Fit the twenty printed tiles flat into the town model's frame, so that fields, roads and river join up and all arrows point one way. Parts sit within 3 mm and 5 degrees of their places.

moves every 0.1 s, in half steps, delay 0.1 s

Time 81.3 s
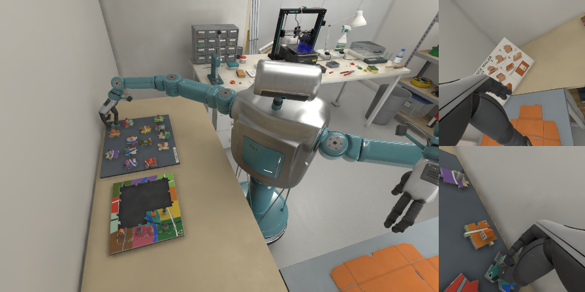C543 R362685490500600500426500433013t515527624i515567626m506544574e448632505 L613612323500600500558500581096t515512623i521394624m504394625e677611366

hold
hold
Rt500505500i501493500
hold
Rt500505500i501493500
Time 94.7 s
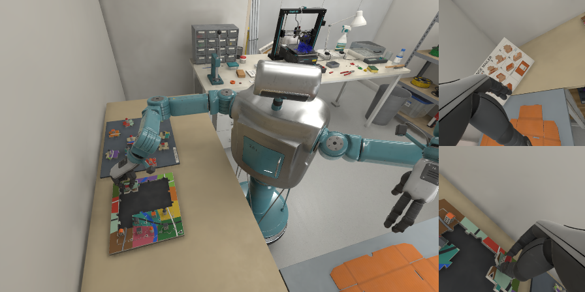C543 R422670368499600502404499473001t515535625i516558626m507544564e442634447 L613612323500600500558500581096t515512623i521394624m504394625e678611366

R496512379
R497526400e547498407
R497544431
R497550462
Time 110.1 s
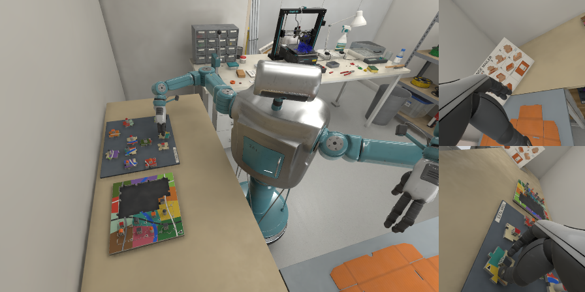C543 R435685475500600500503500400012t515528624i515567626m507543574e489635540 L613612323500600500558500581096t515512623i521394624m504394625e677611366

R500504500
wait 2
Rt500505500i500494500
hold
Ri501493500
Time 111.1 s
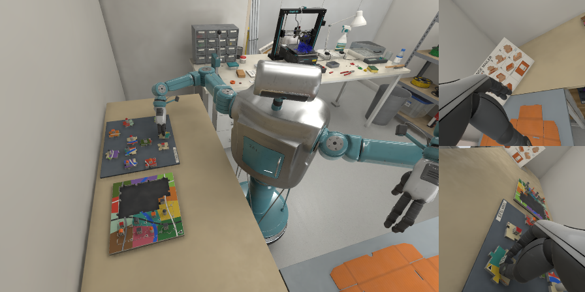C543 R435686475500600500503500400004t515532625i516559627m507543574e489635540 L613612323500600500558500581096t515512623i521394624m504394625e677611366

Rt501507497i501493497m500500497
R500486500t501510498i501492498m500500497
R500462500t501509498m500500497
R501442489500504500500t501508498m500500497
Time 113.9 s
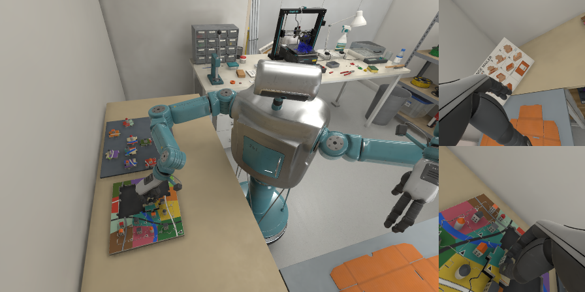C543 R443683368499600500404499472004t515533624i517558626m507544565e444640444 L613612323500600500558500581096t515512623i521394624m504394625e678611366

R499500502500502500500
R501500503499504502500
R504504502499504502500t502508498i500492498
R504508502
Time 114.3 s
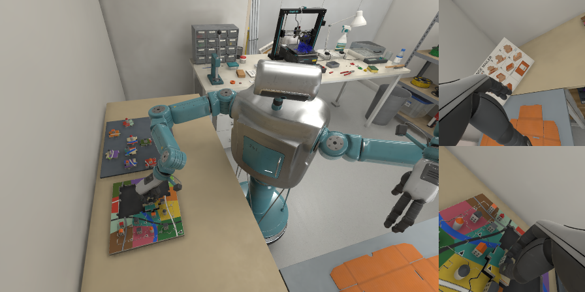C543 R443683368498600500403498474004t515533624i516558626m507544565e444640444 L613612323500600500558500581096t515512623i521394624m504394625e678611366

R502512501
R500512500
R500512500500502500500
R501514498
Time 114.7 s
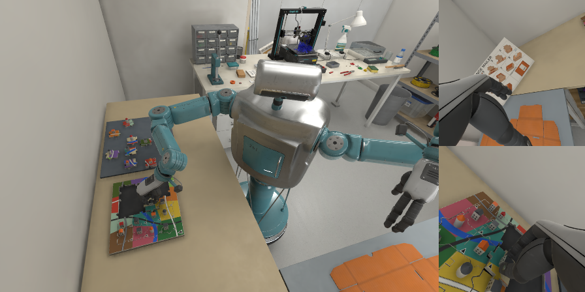C543 R443685368498600499403498475003t516533624i516558627m507544565e444641444 L614612323500600500558500581096t515512623i521394624m504394625e678611366

R500500500
hold
R498500499500498500500
R500500500
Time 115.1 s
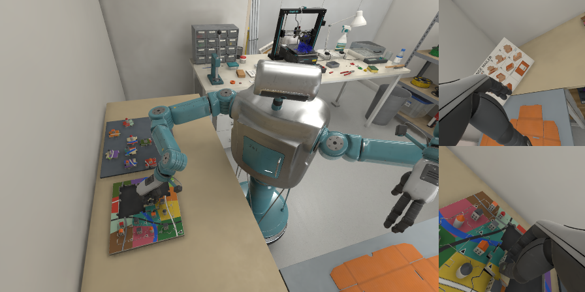C543 R443685368498600500403498475003t516533624i516558627m507544565e444641444 L613613323500600500558500581096t515512623i521394624m504394625e678611366

hold
hold
R500494500
R500488500
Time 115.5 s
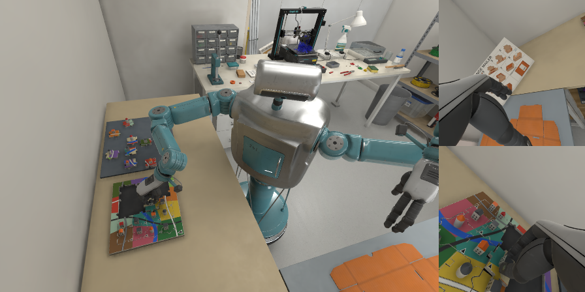C543 R443684368498600500403498475003t516533624i516558627m507544565e444641444 L613612323500600500558500581096t515512623i521394624m504394625e678611366

hold
hold
hold
R500500500502498501500
R503500499499490506500
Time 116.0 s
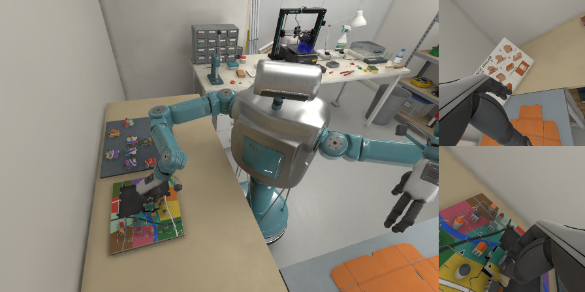C543 R443683368498600500403498475003t516533624i516558627m507544565e444641444 L613612323500600500558500581096t515512623i521394624m504394625e678611366

R504502500499482511500
R504506502498486508500
R502510501
R500512500t500507498i502491497
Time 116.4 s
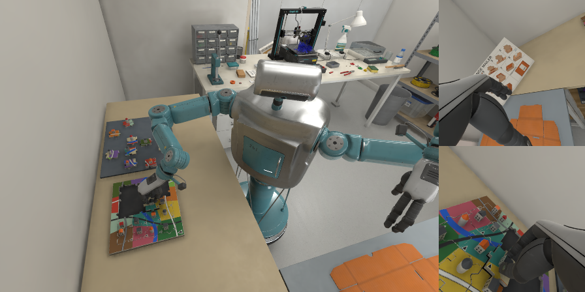C543 R443684368493600499406492466003t516533624i516558627m507544565e443641446 L613612323500600500558500581096t515512623i521394624m504394625e678611366

R500512500500502500500
R500512500
hold
hold
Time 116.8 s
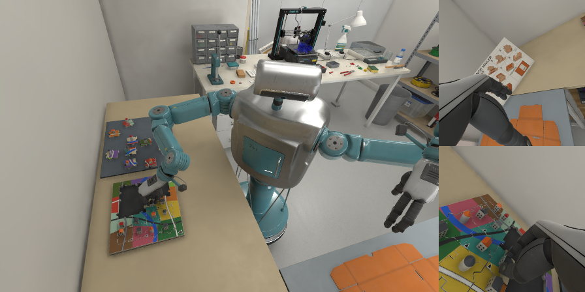C543 R443686368493600499406492467003t516533624i516558626m507544565e443642446 L613612323500600500558500581096t515512623i521394624m504394625e678611366

hold
R500502500t500504499i501495498
R500504500t500501500i500499500
Rt500499500i500501500
R500502500t500498500i500501500
R500500500t500498500i500502500
R500496500t500497500i500502500
R500474500t500492500i499508499m500500502
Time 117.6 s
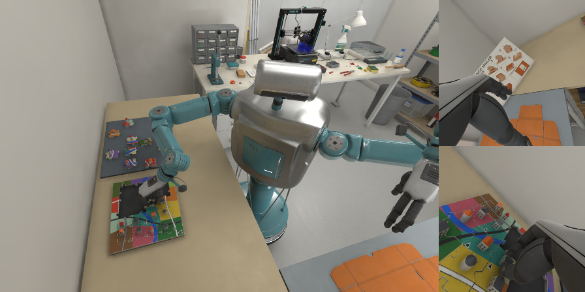C543 R443687368493600499406493467006t516531624i516560626m507544565e443642446 L613612323500600500558500581096t515512623i521394624m504394625e678611366

R498450504i499506499m500498504
R487432520t499497500m500498505e490464520
R471428544t499502500i499501500m500498504e484460545
R451450574501500498500m500500502e479472581
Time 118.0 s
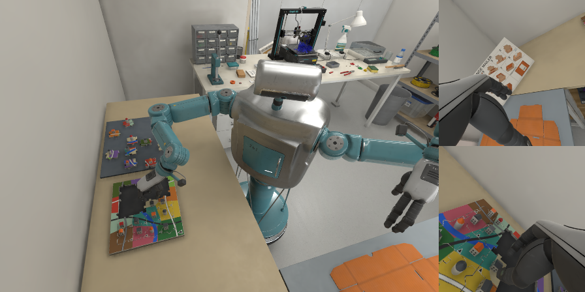C543 R442675371492600498406492467015t515525624i515567626m507542569e441636450 L614612323500600500558500581096t515512623i521394624m504394625e678611366

R438476599502500496500i500499500m500500502
R431492609502500496500m499500502
R430498610500500496500
R431500609502500496500m500501502
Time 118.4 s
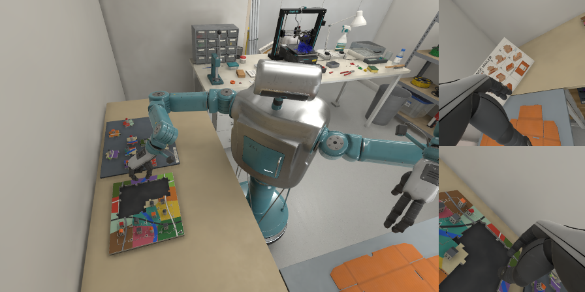C543 R429670392495600499406495466012t515527624i515567626m506542572e439634475 L613612323500600500558500581096t515512623i521394624m504394625e678611366

R431500609502500496500
R431500609
R433500610502500496500m500501501
R434500608
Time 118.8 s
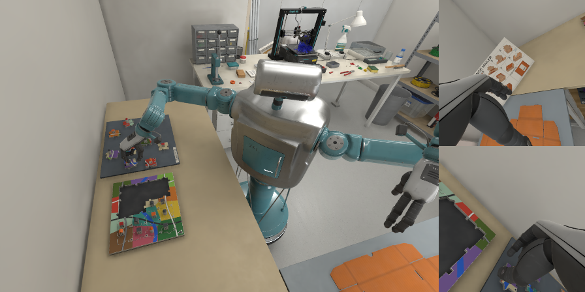C543 R416671412497600499406497466013t515527624i515566626m507543573e443632494 L613612323500600500558500581096t515512623i521394624m504394625e678611366

R434502603499500497500
R442504592499500497500
R451506578
R465512556501500498500e520498531
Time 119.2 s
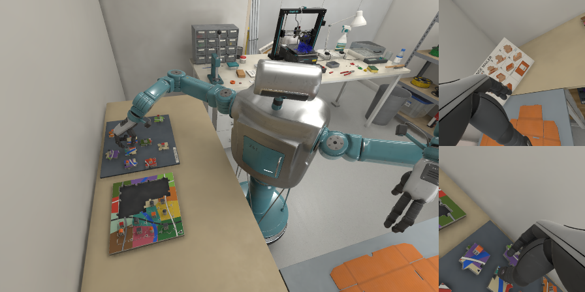C543 R401671436499600499406499466013t515527624i515566626m507543574e454628514 L613612323500600500558500581096t515512623i521394624m504394625e678611366

R476514537e513504518
R486510518
hold
R500500500
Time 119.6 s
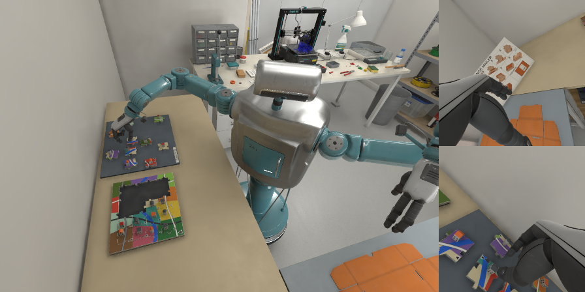C543 R397673443500600500406500466013t515527624i515566626m507543574e455628516 L613612323500600500558500581096t515512623i521394624m504394625e678611366

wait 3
R501500498
hold
R501500498
hold
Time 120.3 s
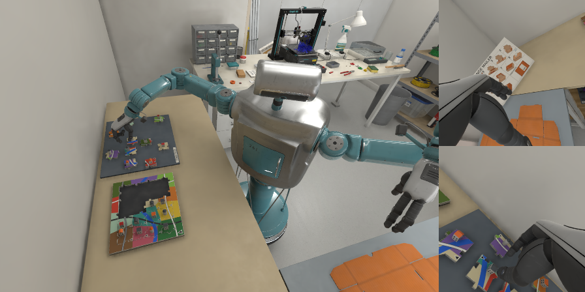C543 R397673443500600500406500466013t515527624i515566626m507543574e455628516 L613612323500600500558500581096t515512623i521394624m504394625e678611366

hold
hold
R502526501
R502550501
R502552501
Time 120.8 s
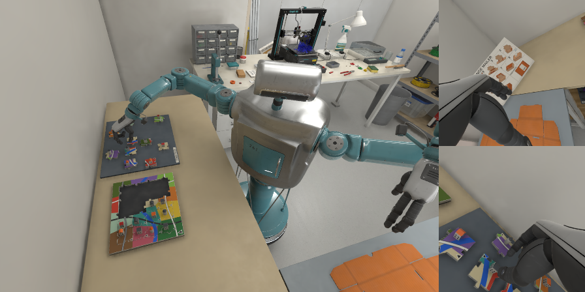C543 R397677443500600500406500466013t515527624i515566626m507543574e455628516 L614612323500600500558500581096t515512623i521394624m504394625e678611366

R500542500
R500530500
R500520500
R500510500
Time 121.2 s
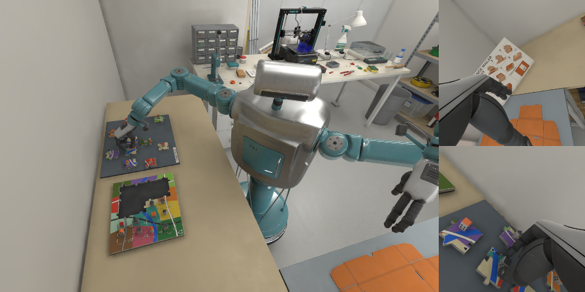C543 R397685443500600500406500466013t515527624i515566626m507543574e455628516 L613612323500600500558500581096t515512623i521394624m504394625e678611366

hold
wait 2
Rt500505500i500494500
hold
Rt500505500i500494500
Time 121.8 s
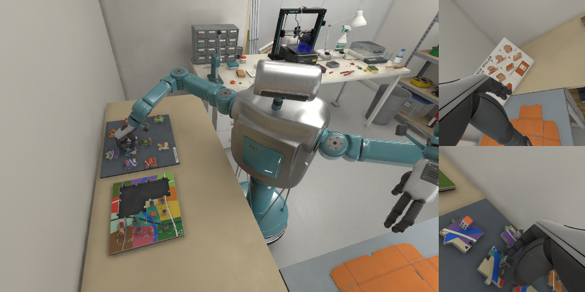C543 R397686443500600500406500466011t515528624i515565626m507543574e455628516 L613612323500600500558500581096t515512623i521394624m504394625e678611366

Rt500505500i501494500
Rt500504500i501494500
Rt500501500i500496500
Rt500504499i500495498
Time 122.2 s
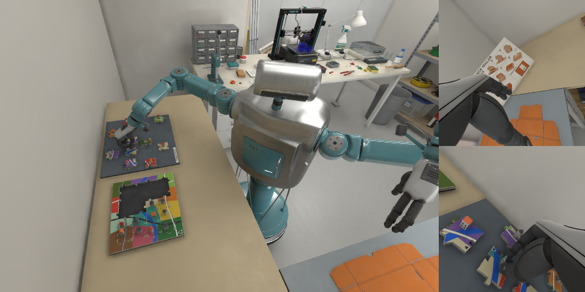C543 R397686443500600500406500466003t515533625i516559626m507544574e455628516 L613612323500600500558500581096t515512623i521394624m504394625e678611366

Rt501507498i501493497m500500497
R500488500
R500462500t501509498i502492498m500500497
R504442493500496500500i501492498m500500497
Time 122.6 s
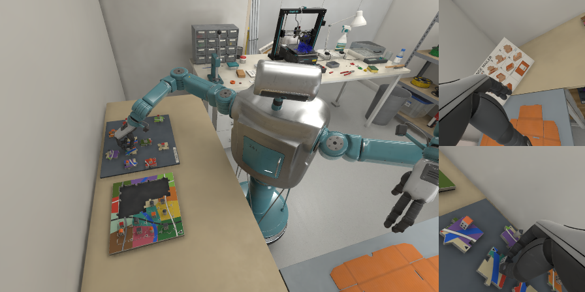C543 R397684443500600500406500466002t515534625i516557626m507544571e455628516 L613612323500600500558500581096t515512623i521394624m504394625e678611366

R507436481500486500500m500500497
R517444457500470500500
R530462428500454500500m500500497
R539480401500444500500
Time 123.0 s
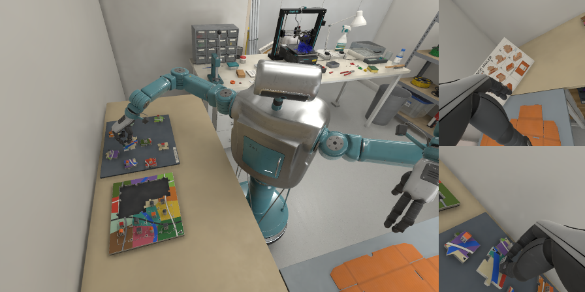C543 R399672439500600500410500456002t515534625i516557626m507544568e454628515 L613612323500600500558500581096t515512623i521394624m504394625e678611366

R544494388500440500500
R547498380498438499500m500501498
R550500380498438499500
R548500379498440499500e464506412
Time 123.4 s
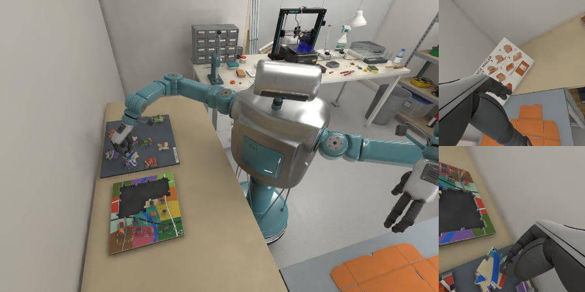C543 R408670416500600500437500422002t515534625i516557626m507544566e447631503 L613612323500600500558500581096t515512623i521394624m504394625e678611366

R549500377498440499500e469506403
R549498377497440501500
R550502380500440500500
R547506380500442500500
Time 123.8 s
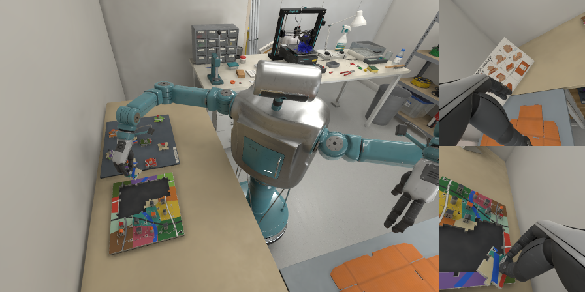C543 R420670386501600499483499401002t515534625i516557626m507545565e439634476 L613612323500600500558500581096t515512623i521394624m504394625e678611366

R546512382498442499500
R539526405497450501500
R526542437497464501500
R512550468499480502500
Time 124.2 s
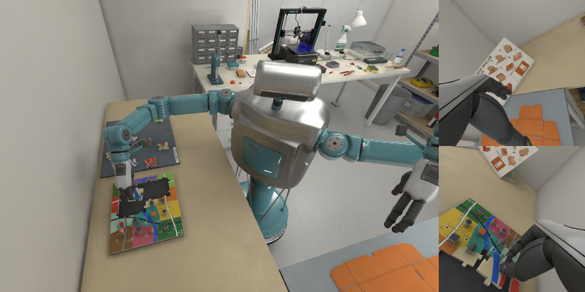C543 R429674364502600499522499402002t515534625i516557626m507545565e441637453 L613613323500600500558500581096t515512623i521394624m504394625e678611366

R504550488500492500500
R500536500
R499516502
R500504500499500502500
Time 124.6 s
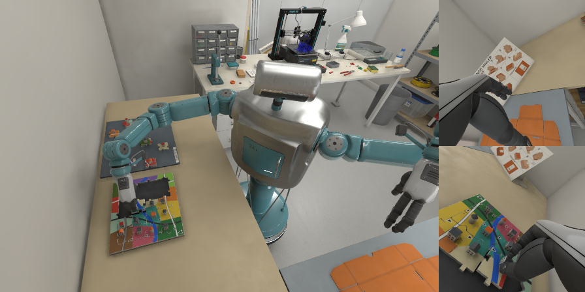C543 R430682361502600499528499404002t515534625i516557626m507545565e441641451 L613612323500600500558500581096t515512623i521394624m504394625e678611366

R500500500
hold
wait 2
R499498502
hold
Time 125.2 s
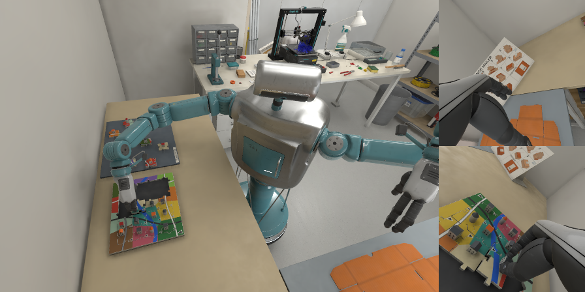C543 R430683361502600499528499404002t515534625i516557626m507545565e441641451 L613612323500600500558500581096t515512623i521394624m504394625e678611366

hold
hold
R500502500
R500502500501502498500e500492500
R500504500
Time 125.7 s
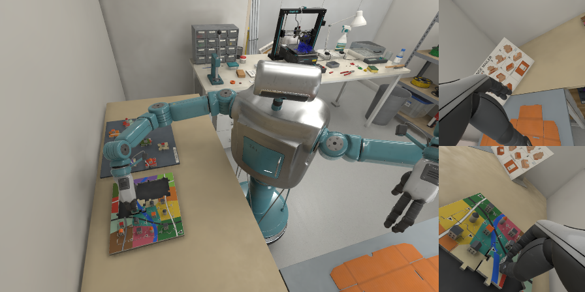C543 R430683361502600499528499404002t515534625i516557626m507545565e441641451 L613612323500600500558500581096t515512623i521394624m504394625e678611366

R500506500
R500512500
R501512498
R501512498500498500500
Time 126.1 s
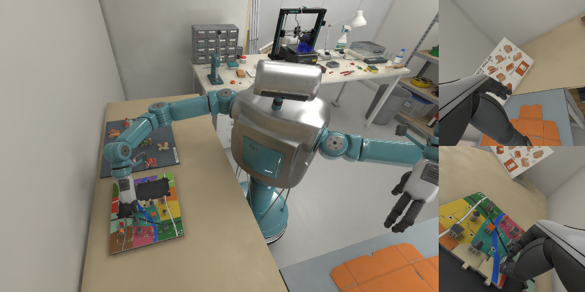C543 R430684361502600499527499404002t515534625i516557626m507545565e441641451 L613612323500600500558500581096t515512623i521394624m504394625e678611366

R500512500
R500506500500498500500
hold
hold
R500502500t501504499i501496499
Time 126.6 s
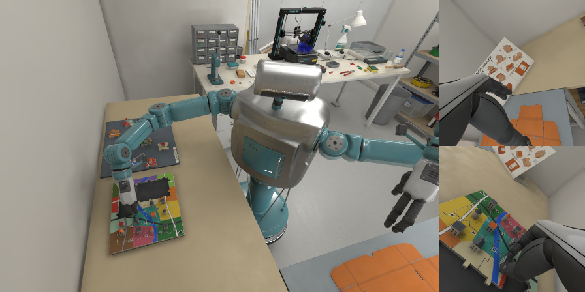C543 R430686361502600499528499404002t515534625i516557626m507545565e442642451 L613612323500600500558500581096t515512623i521394624m504394625e678611366

R500504500t500501500i500500501
Rt500499500i500501500
R500502500t500498500i500501499
Rt500497500i500502499
R500494500t500497500i499503500
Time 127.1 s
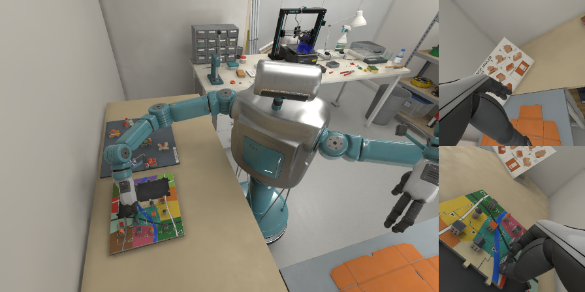C543 R430687361502600500528499404005t515532625i516559626m507545565e442642451 L613612323500600500558500581096t515512623i521394624m504394625e678611366

R500472500t500493500i499508500m500500502
R498448504t500496499m500501504
R488432523500508500500i500504499m500499506
R475432550500518500500m500500504
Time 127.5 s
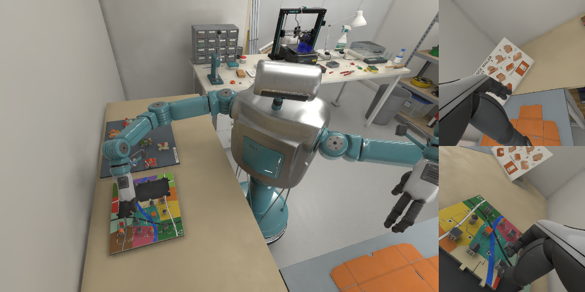C543 R429677363502600499526499404014t515527624i515566626m507545569e441638453 L614613323500600500558500581096t515512623i521394624m504394625e678611366

R457452584500526500500
R448476606500530500500m499500502
R443494617502530501500e498486614
R442498619502528501500
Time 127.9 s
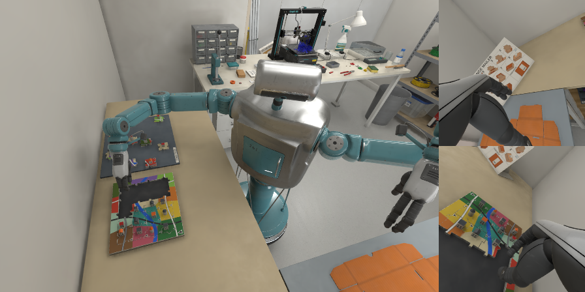C543 R420671381502600499509499400014t515527624i515567625m506545572e439636468 L613612323500600500558500581096t515512623i521394624m504394625e678611366

R445500620500524500500m500500502
R445500620500524500500
R447500621502522501500
R450500620502520501500m500499501
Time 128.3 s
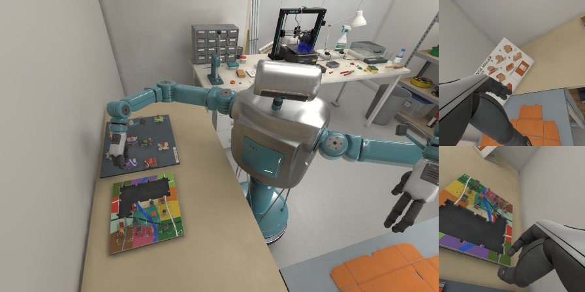C543 R407670410500600499488499401014t515527624i515567625m506544574e443632495 L613612323500600500558500581096t515512623i521394624m504394625e678611366

R452502621502520501500
R452500621500518500500
R453500622501516498500
R455500623503516499500
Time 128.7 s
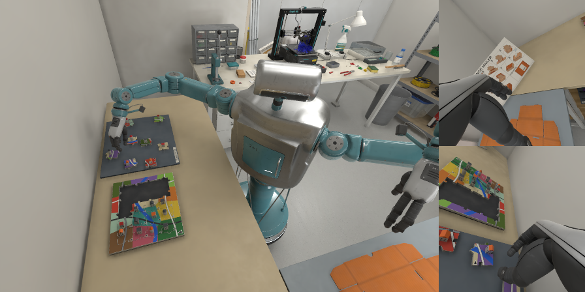C543 R398670433500600499476499403013t515527624i515567625m506543574e449630507 L613612323500600500558500581096t515512623i521394624m504394625e678611366

R459500625502514501500
R461500626502512501500
R461500626502512501500e525498531
R463502625500510500500
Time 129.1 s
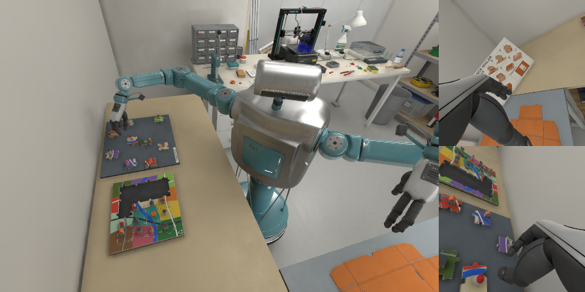C543 R390670460500600500466500406013t515527624i515567625m506543574e456626517 L614612323500600500558500581096t515512623i521394624m504394625e678611366

R464502623500508500500
R467502622503508499500
R471504606
R477508589502502501500
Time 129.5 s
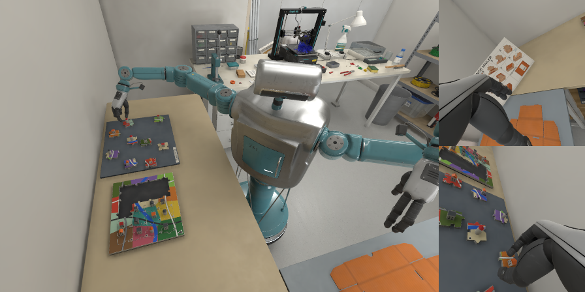C543 R383671486500600500460500408013t515527624i515567625m506543574e459627520 L613612323500600500558500581096t515512623i521394624m504394625e678611366

R483512565
R488514546
R494510521
hold
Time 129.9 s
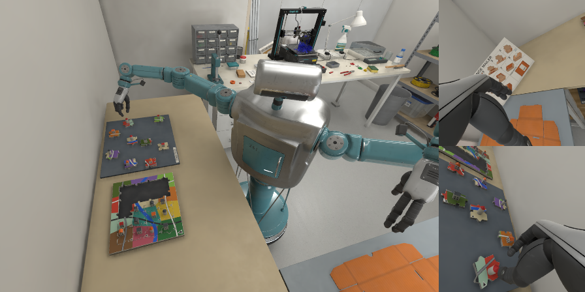C543 R379673499500600500460500408013t515527624i515567625m506543574e456628516 L613612323500600500558500581096t515512623i521394624m504394625e678611366

hold
R500500500500502500500
R500500500
hold
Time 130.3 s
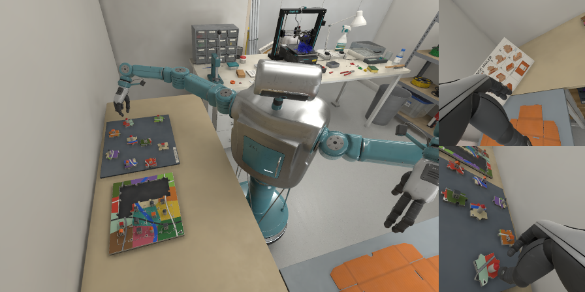C543 R379673499500600500459500409013t515527624i515567625m506543574e456628517 L613612323500600500558500581096t515512623i521394624m504394625e678611366

R500502500
R498518499
R498536499
R498546499
R500546500
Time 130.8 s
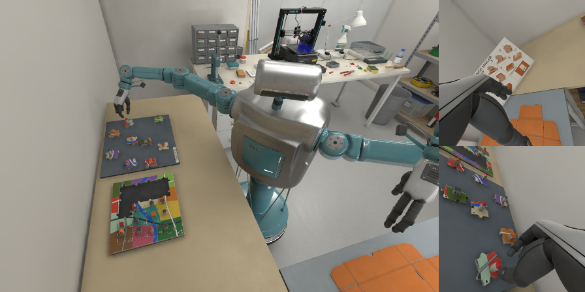C543 R379677499500600500459500409013t515527624i515567625m506543574e456628517 L613612323500600500558500581096t515512623i521394624m504394625e678611366

R500538500
R500528500
R500514500
hold
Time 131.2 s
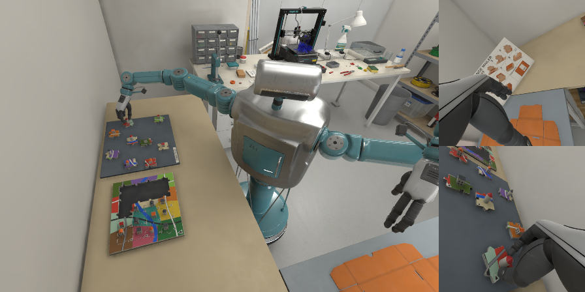C543 R379685499500600500459500409013t515527624i515567625m506543574e455629516 L613612323500600500558500581096t515512623i521394624m504394625e678611366

hold
Rt500502500i500498500
Rt500504500i500496500
Ri500496500
Rt500504500i500495500
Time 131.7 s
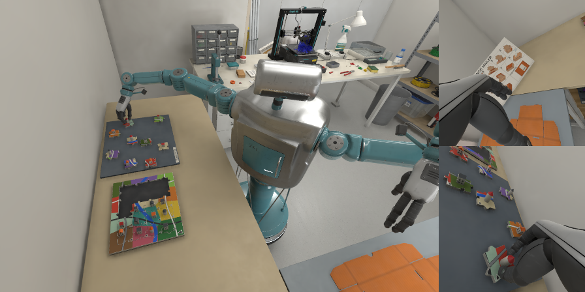C543 R379686499500600500459500409009t515529624i515564625m506543574e455629516 L613612323500600500558500581096t515512623i521394624m504394625e678611366

Ri500495500
Rt500503500i501495500
Rt500503500
Rt500501499
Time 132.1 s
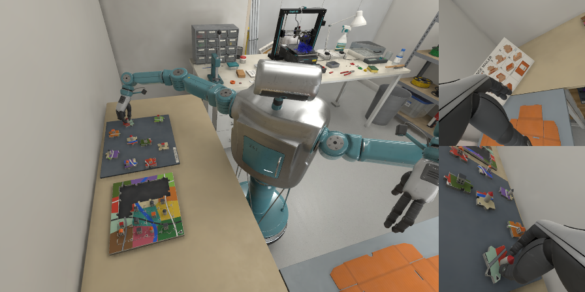C543 R379686499500600500459500409004t515532624i516560626m506543574e455629516 L613612323500600500558500581096t515512623i521394624m504394625e678611366

Rt500505499i500494498m500500497
Rt500506498
R500496500t501507499i501494498m500500497
R500476500i501494498m500500497
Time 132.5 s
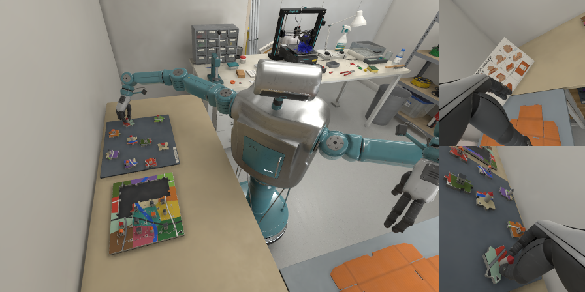C543 R379685499500600500459500409003t515532624i516558625m506543571e455629516 L613612323500600500558500581096t515512623i521394624m504394625e678611366

R502452496m500500497
R505438485500508500500m500500497
R509436469500518500500
R518452442500530500500m500500497
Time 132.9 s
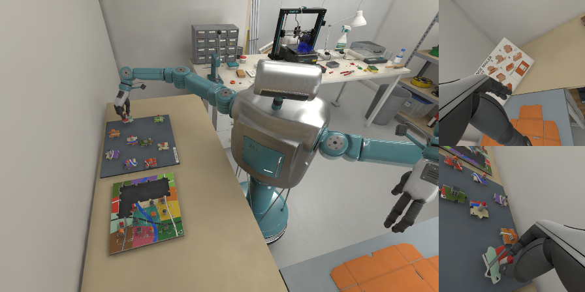C543 R380674496500600500454500411003t515533625i516558625m506544568e459627520 L613612323500600500558500581096t515512623i521394624m504394625e678611366

R525472416500542500500
R533486396498546499500e535480529
R538494382498548499500t501507498m500501498
R538498376497548501500
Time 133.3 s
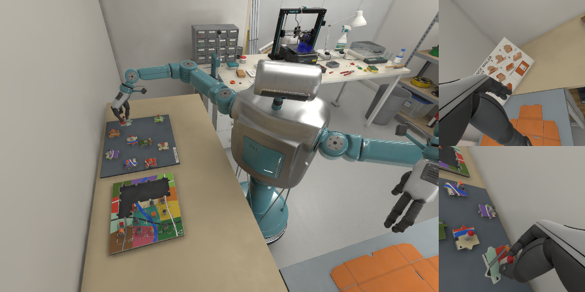C543 R385670478500600501431501428004t515533625i516558625m506544566e465623525 L613613323500600500558500581096t515512623i521394624m504394625e678611366

R539500374496548500500
R541502375496548498500
R538502376498548499500
R536500377497548501500
